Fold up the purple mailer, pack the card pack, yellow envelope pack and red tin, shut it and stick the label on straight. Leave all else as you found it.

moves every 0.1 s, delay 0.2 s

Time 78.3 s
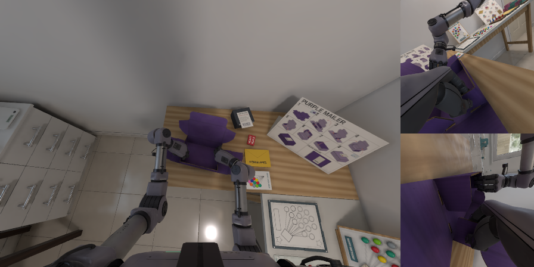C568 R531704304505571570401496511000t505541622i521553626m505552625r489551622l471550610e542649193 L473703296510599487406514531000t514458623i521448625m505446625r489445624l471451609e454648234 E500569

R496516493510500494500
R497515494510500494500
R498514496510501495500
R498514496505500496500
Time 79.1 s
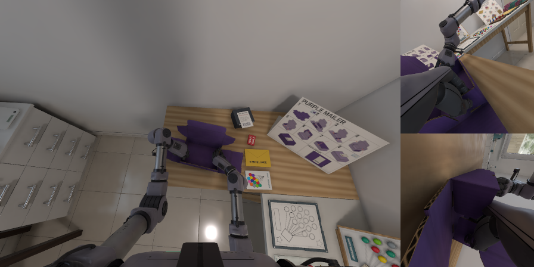C568 R531705303516550585402502517000t506541623i521553626m505552625r489551622l471550610e538646185 L474703296510599487406514531000t514458622i521448625m505446625r489445624l471451609e454648234 E500569

hold
R498514496503497498500 B500502498
R498514497503496498500 L501507496501498500500 B499504494
R498514498504495497500 B499506491
R498514499503495497500 L500507495500497499500 B499507488
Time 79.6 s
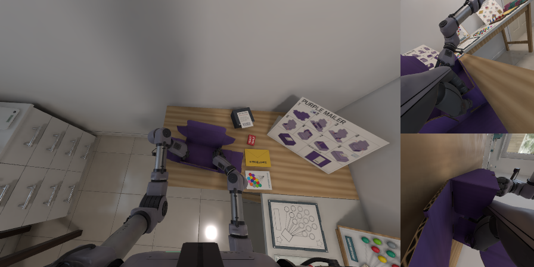C568 R531705304516550585402502517000t506541622i521553626m505552625r489551622l471550610e538646186 L474703296510599487406514531000t514458622i521448625m505446625r489445624l471451609e454648234 E500569

R498514499503495498500 L500507495500496499500 B499509486
R498514500504494498500 L500507495501496500500 B498511483
R497514501503493498500 L501507495501496500500 B498512481
R497514501503493498500 L500507495501496499500 B498513479
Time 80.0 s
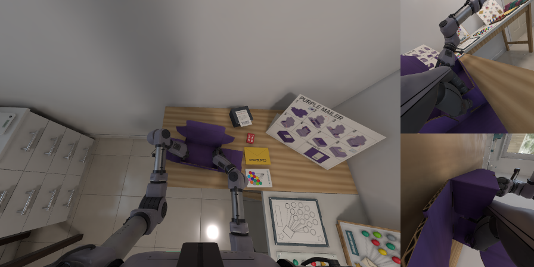C568 R530705305513550586401502513000t506541622i521553626m505552625r489551622l471550610e539647188 L474703295511599487404514526000t514458622i521448625m505446625r489445624l471451609e453649232 E500569

R497514502504493498500 L500507495500495499500 B498514478
R497514502504493498500 L500507495500495500500 B498515477
R497514502503493498500 L501507495501495500500 B498514478
R497514501503493498500 L500507495501495499500 B498514478
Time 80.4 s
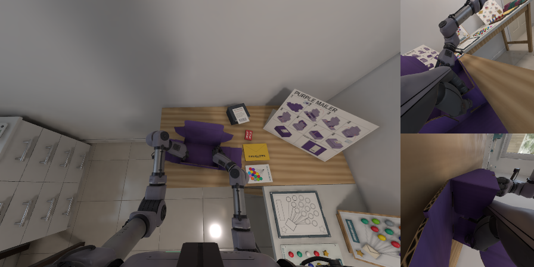C568 R529705308508550586400502508000t506541623i521553626m505552625r489551622l471550610e542649191 L473703295512599488403514521000t514458622i521448625m505446625r489445624l471451609e453649230 E500569

R497514501504493498500 L500507495501495499500 B498514479
R497514501504493498500 L501507495501495500500 B498513480
R497514500503493499500 L501507495500496500500 B498512481
R497514500503494499500 L500507495500496500500 B498511483
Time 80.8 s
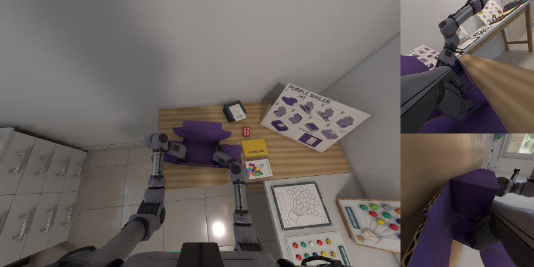C568 R528705311502550587400503501000t506541623i521554626m505552625r489551622l471550610e544650195 L473703294513599489402514515000t514458622i521448625m505446625r489445624l471451609e452650227 E500569

R498514499504495499500 L501508495501497499500 B498509486
R498514498504495499500 L500508496501497499500 B499507489
L500507496 B499506491
R499514496503496498500 L501507496 B499504494
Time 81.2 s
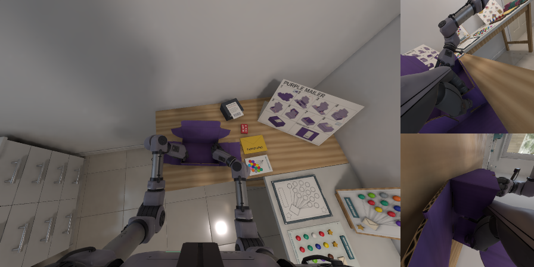C568 R527705313498550587400502496000t506541623i521553626m505552625r489551622l471550610e546650198 L473703293513599490401514510000t514458622i521448625m505446625r489445624l471451609e452651225 E500569

hold
R499514494504497499500 L501507496500499500500
hold
hold
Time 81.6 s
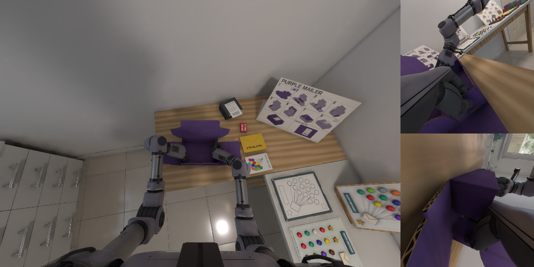C568 R527705314496550586400503494000t506541623i521554626m505552625r489551622l471550610e546651199 L473703293514599490401514508000t514458622i521448625m505446625r489445624l471451609e452651225 E500569

R500501497500500500500 L500501497500500500500
R500501497499500500500
R500504496497498500500
R501506494492496500500 L501503499
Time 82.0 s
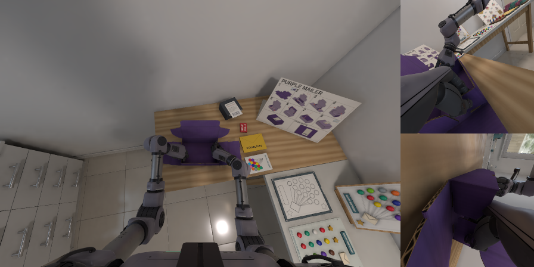C568 R527704314497552585400502495000t507541623i521553626m505552625r489551622l471550610e546651200 L473702293513599489401514508000t514458623i521448625m505446625r489445624l471451609e452651225 E500569

R500502495488496501500
R500498496485498501500
R501498496484499501500
R500500495485499502500
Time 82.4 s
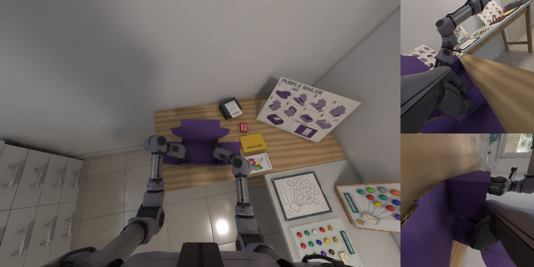C568 R528704313493561579400500492000t506540623i521553626m505552625r489551622l471550610e546651203 L473702293513599489401514508000t514459623i521448625m505446625r489445624l471451609e452651225 E500569

R500506493489499502500
R499512490493499501500
R498516488
R498518487499499500500
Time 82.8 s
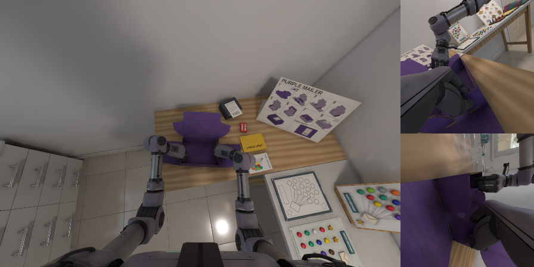C568 R529703312492573568400496492000t506541623i521553626m505552625r489551622l471550610e547651205 L473702293513599489401514508000t514459623i521448625m505446625r489445624l471451609e452651225 E500569

R498517490505500499500
R498515493510501498500
R497513495512501497500l500497499
R497513496512501497500
